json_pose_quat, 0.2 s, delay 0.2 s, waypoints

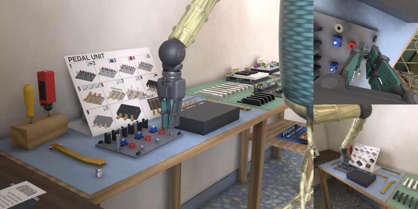R 606 -112 60, 0 0 -100, -100 -7 0, 14. Camera -124 826 432, 62 -74 -26, -76 -65 0
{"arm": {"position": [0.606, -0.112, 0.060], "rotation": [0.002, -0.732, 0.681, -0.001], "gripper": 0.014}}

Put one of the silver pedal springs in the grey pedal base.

{"arm": {"position": [0.606, -0.112, 0.058], "rotation": [0.003, -0.731, 0.682, 0.000], "gripper": 0.011}}
